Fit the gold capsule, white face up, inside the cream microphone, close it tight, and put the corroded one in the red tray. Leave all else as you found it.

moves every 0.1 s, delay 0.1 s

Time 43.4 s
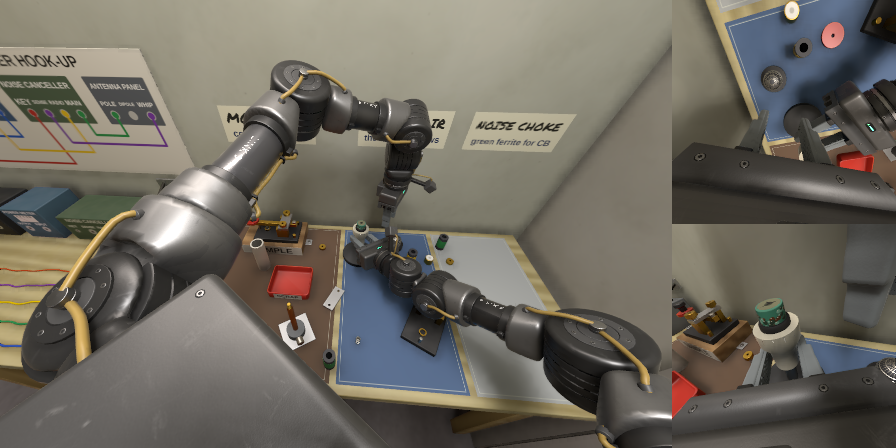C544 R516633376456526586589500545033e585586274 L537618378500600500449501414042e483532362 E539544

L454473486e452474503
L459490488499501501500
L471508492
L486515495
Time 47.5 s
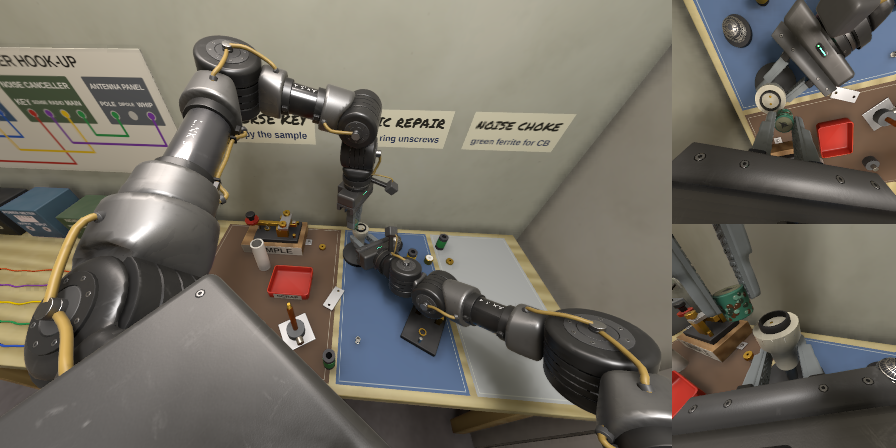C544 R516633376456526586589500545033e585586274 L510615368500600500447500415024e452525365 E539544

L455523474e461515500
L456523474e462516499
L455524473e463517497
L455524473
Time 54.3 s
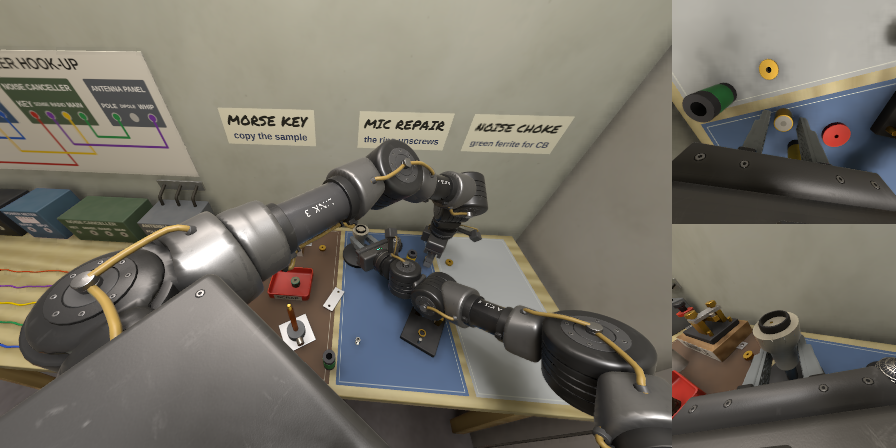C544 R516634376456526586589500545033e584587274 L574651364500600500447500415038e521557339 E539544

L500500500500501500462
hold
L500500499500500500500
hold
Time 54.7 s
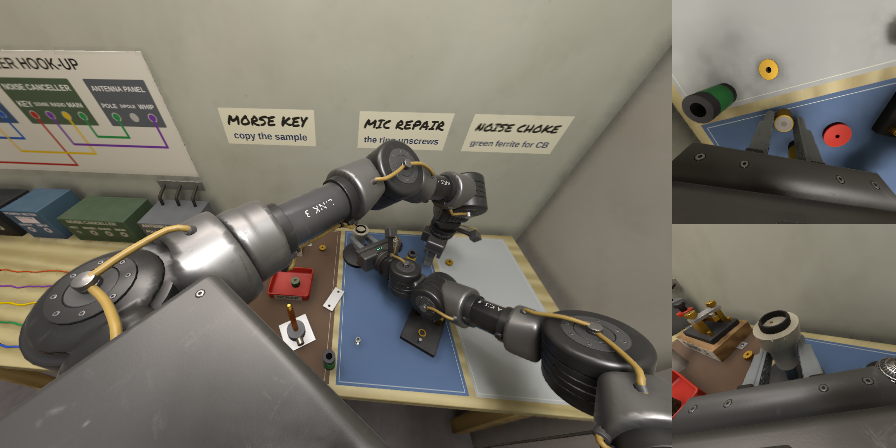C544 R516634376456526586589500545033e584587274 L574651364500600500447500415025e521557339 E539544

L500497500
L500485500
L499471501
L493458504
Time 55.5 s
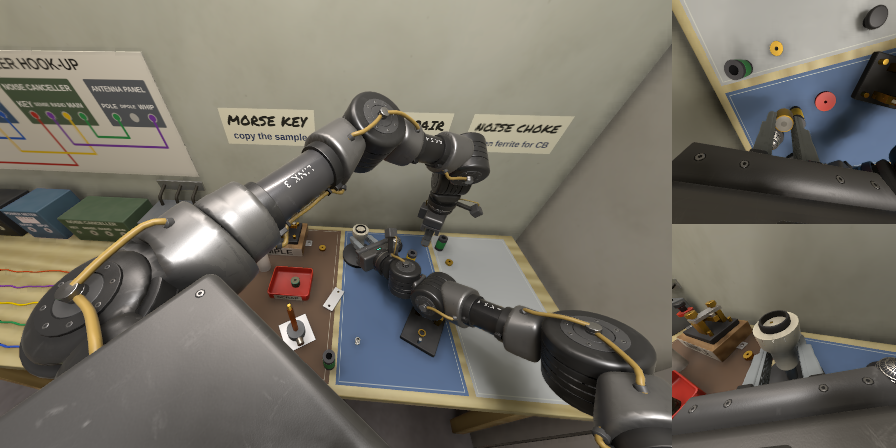C544 R516634376456526586589500545033e584587274 L565630369500600500447500415022e512541347 E539544

L448478518
L447478512
L445478506
L445479499
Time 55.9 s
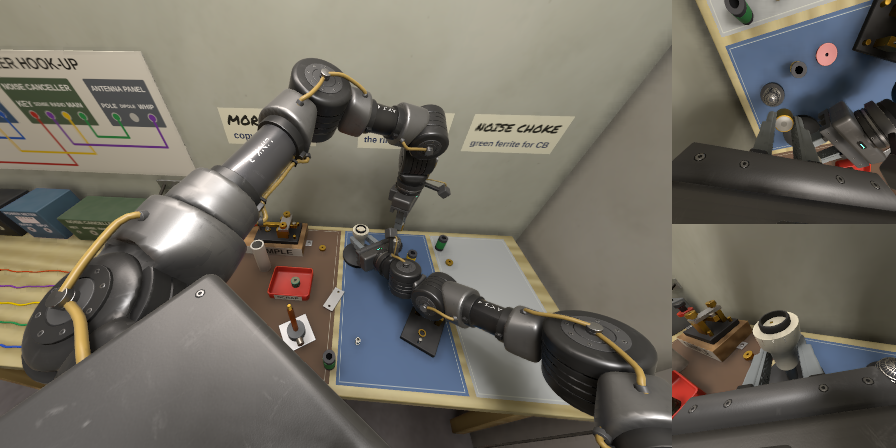C544 R516634376456526586589500545033e585587274 L544621375500600500447500415022e491532358 E539544

L446481494e444482511
L450487491e450486507
L457494491
L473505494
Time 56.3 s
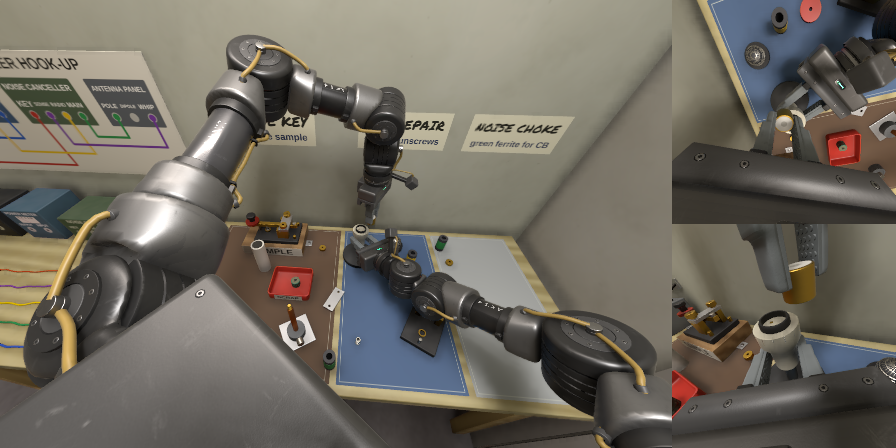C544 R516634376456526586589500545033e585587274 L525614374501600500447501415022e467525363 E539544

L489512498
L499511499
L501505500
hold
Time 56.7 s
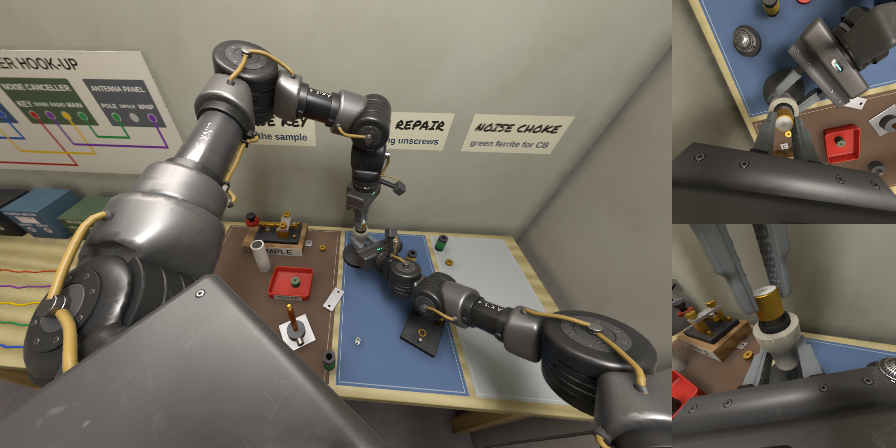C544 R516634375456526586589500545033e584587274 L518617372500600500447500415022e461526365 E539544

hold
hold
L501501500
L501503500500501500500
L500503500500507500500
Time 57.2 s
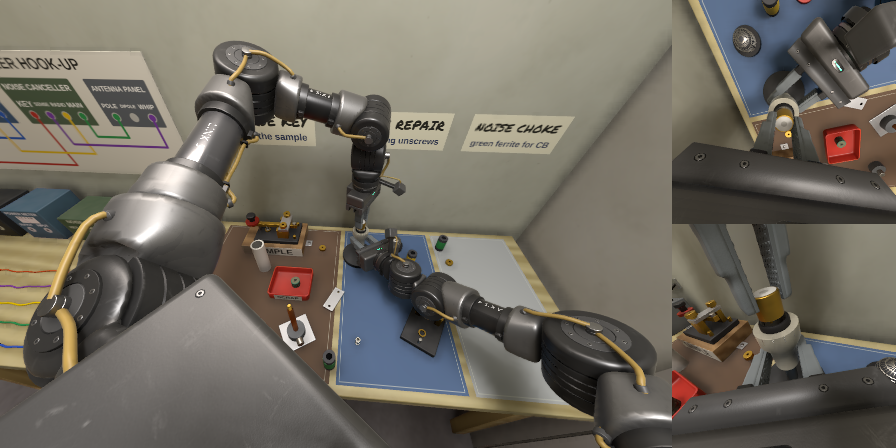C544 R516634376456526586589500545033e584587274 L518618372500600500447500415022e461527365 E539544

L500503500500513500500
L500502500500517500500
L500502500500519500500
L500502500500519500500
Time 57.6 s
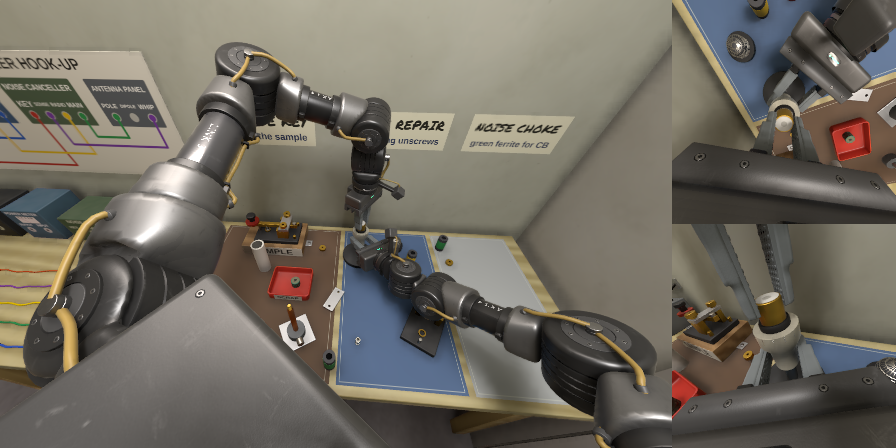C544 R516634376456526586589500545033e584587274 L518619372500600500435500424022e461527365 E539544

L500503500500519500500
L500506500500516500500
L500508500500512500500
L500509500500507500500e502501500
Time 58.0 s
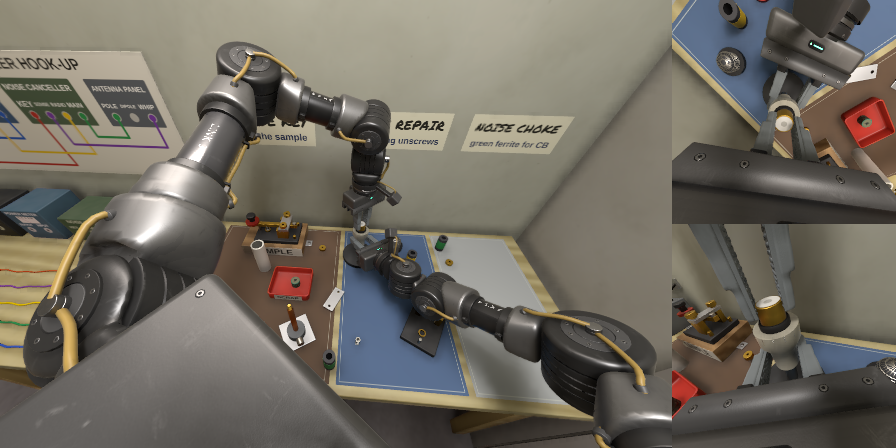C544 R516634376456526586589500545033e584587274 L518620372500600500418500442022e462527365 E539544

L500510500
hold
hold
L499507500
L499503500
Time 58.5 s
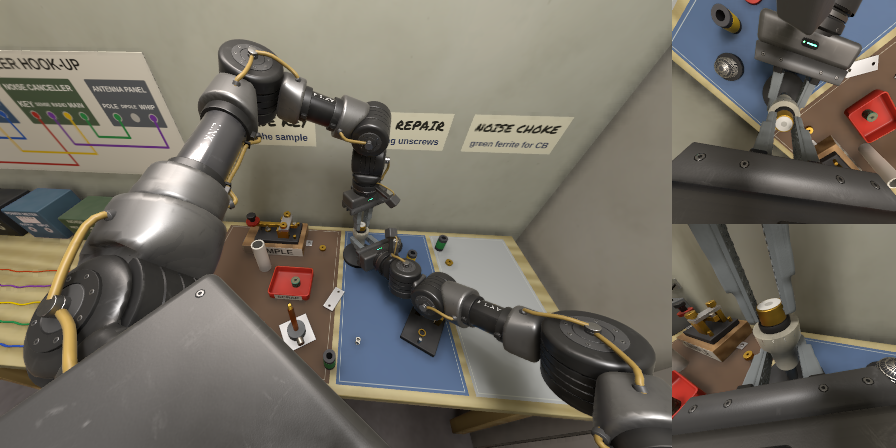C544 R516634376456526586589500545033e584587275 L518620373500600500414500450022e463526365 E539544

L500501500
L500499500
hold
hold
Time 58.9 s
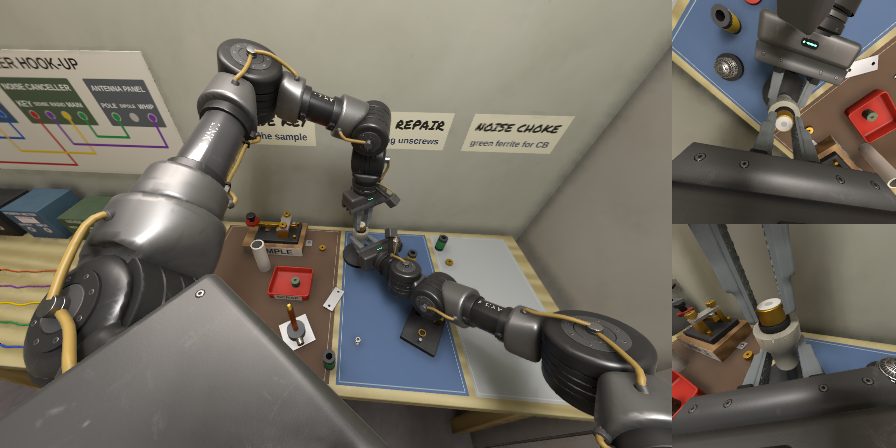C544 R516634375456526586589500545033e584587274 L518620372500600500414500450022e462526365 E539544

hold
hold
L499498500
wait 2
L500499500
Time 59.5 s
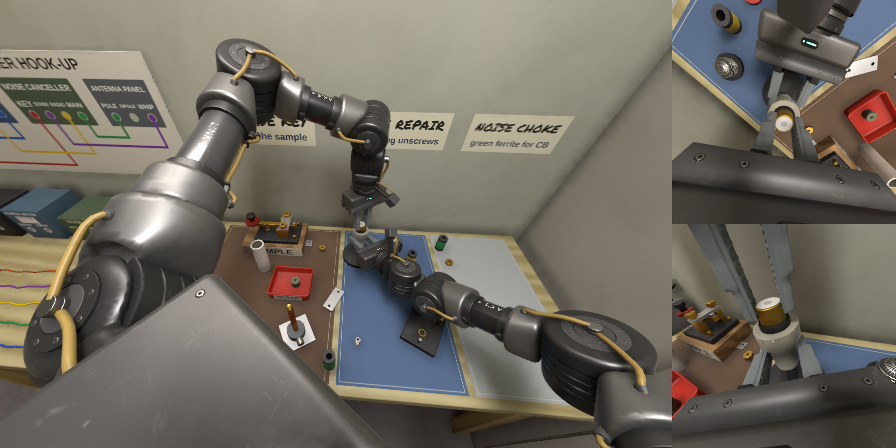C544 R516634376456526586589500545033e584587274 L518620372500600500414500449022e462526365 E539544

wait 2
L500497500
L500495500
L500493500
L500492500
L500494499
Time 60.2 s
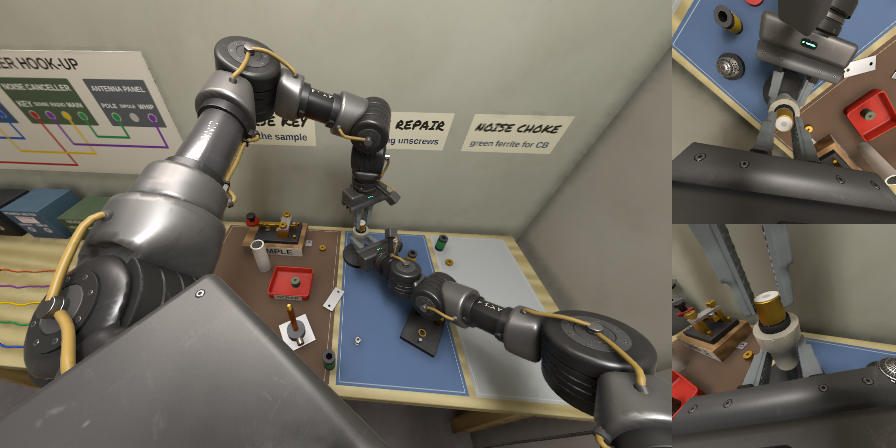C544 R516634376456526586589500545033e584587274 L518618372500600500414500449022e462525364 E539544

hold
hold
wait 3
L500501500
hold
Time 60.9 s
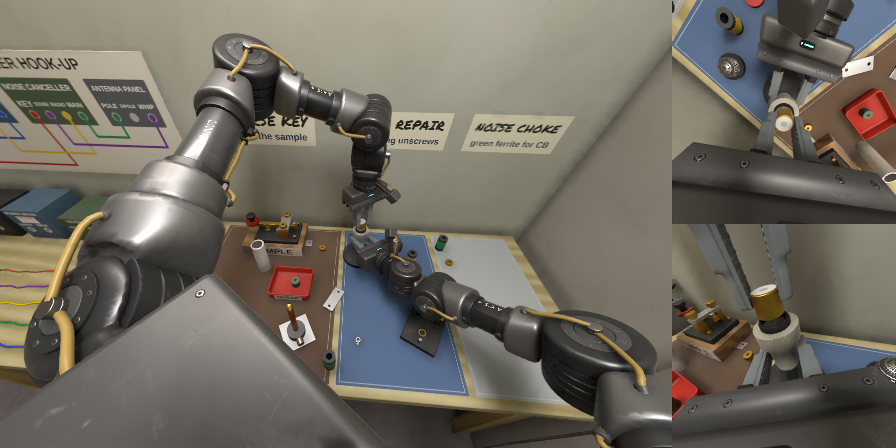C544 R516634376456526586589500545033e584587274 L518617372500600500414500449022e462524364 E539544

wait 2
L500501500
L500503500500499500500
L500504500500493500500
L500503500500487500500
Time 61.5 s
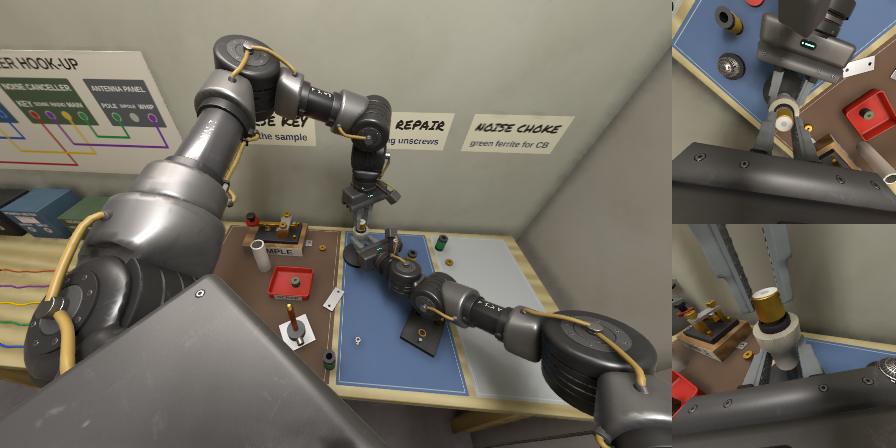C544 R516634376456526586589500545033e584587274 L518618372500600500414500449022e462525364 E539544

L500502500500483500500
L500502500501481500500
L500502500500481500500
L499503499500481500500
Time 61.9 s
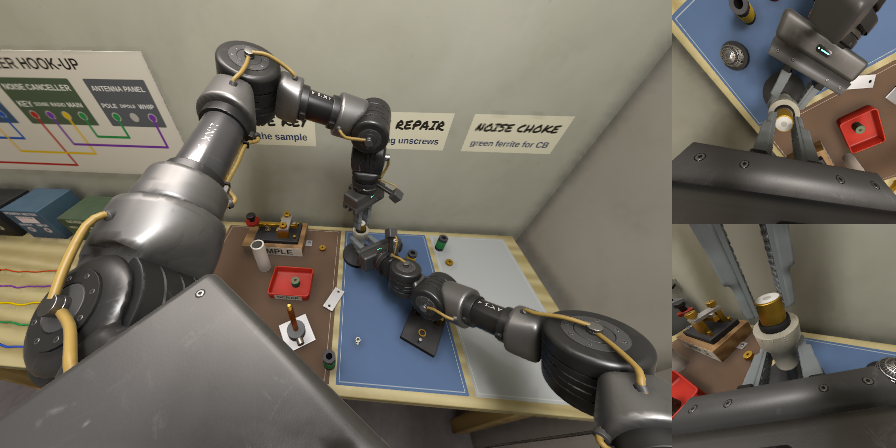C544 R516634376456526586589500545033e584587274 L518619372500600500427500431022e462527365 E539544

L500506500500484500500
L500508500500488500500e501504501
L500508500500493500500e503502500
L499510500
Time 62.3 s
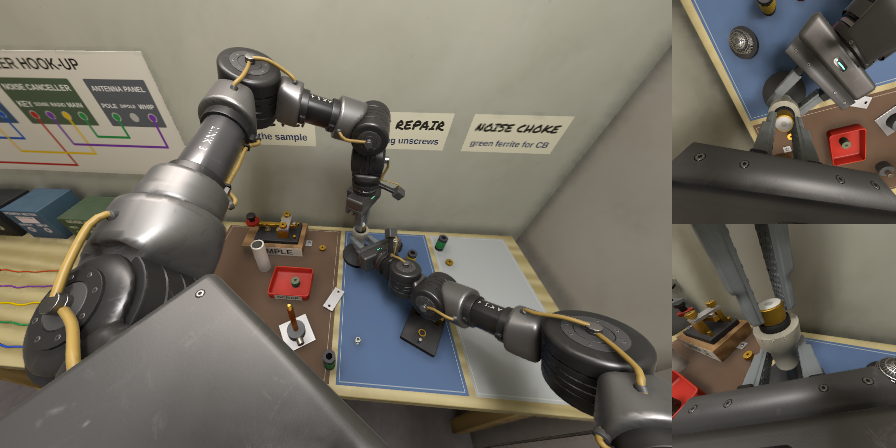C544 R516634376456526586589500545033e584587274 L518620372500600500445500417022e461529366 E539544

hold
hold
L499507500
L499504500
L499502500
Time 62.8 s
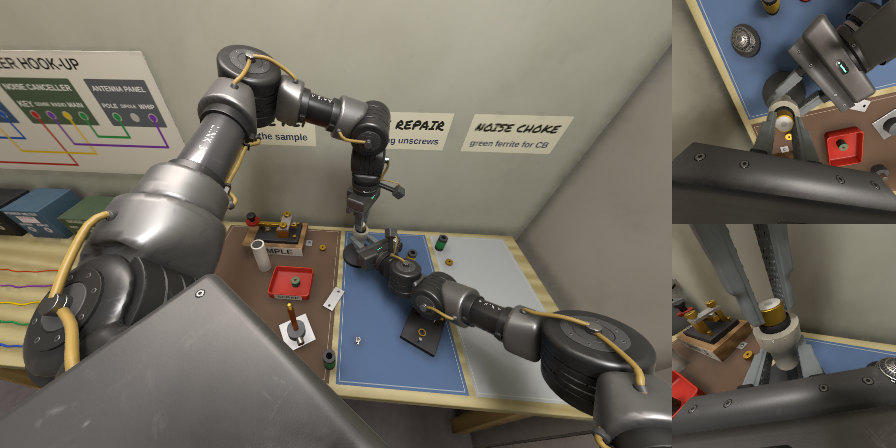C544 R516634376456526586589500545033e584587274 L518620372500600500447500415022e461528366 E539544

L500501500
L500500500
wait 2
L500503500
L499507500
L499510500
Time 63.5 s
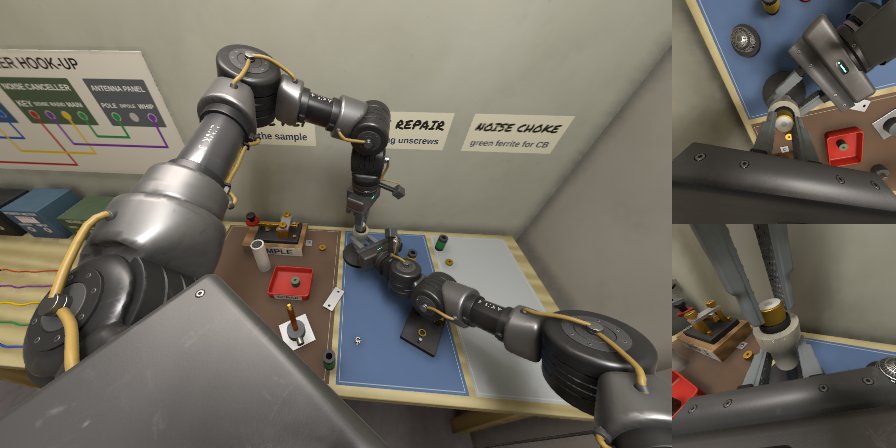C544 R516634376456526586589500545033e584587274 L518620372500600500447500415022e461528365 E539544

L499514500
hold
hold
L499509500
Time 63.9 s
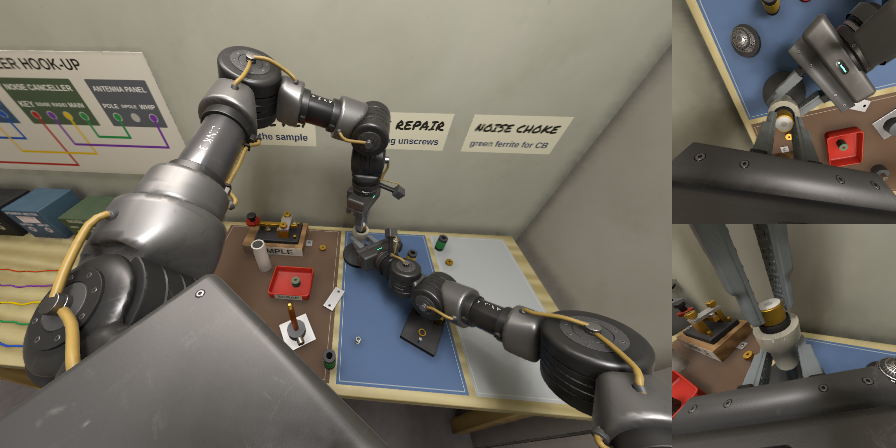C544 R516634376456526586589500545033e584587275 L518620373500600500447500415022e462528366 E539544

L499504500
L499502500
L499501500
L499500500
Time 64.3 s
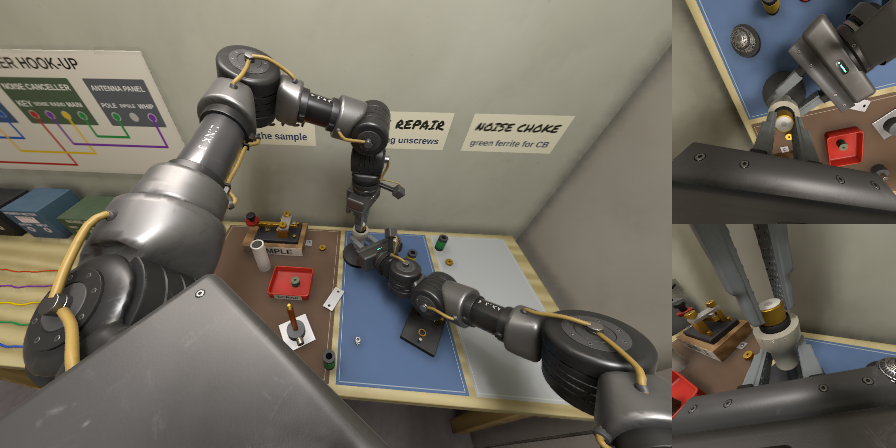C544 R516634376456526586589500545033e584587274 L518620372500600500447500415022e461528365 E539544

hold
hold
L500500500500500500518
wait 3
L500499499
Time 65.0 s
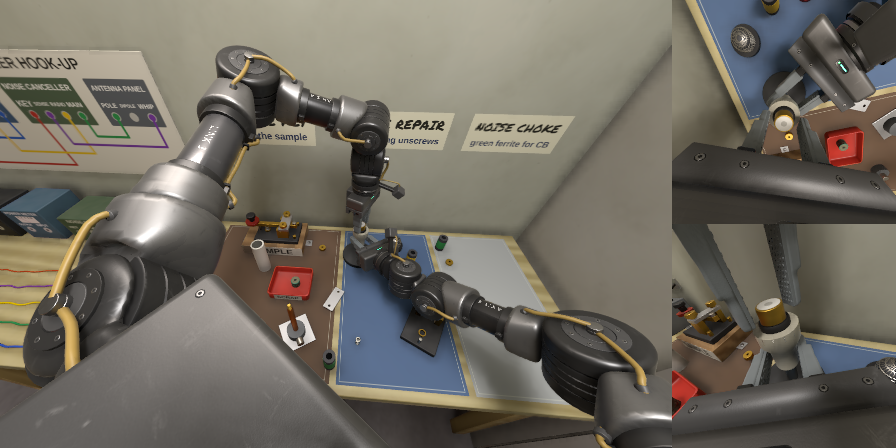C544 R516634376456526586589500545033e585587274 L518620372500600500447500415039e461528365 E539544

hold
L501493500
L502483501
L512479503500500500516
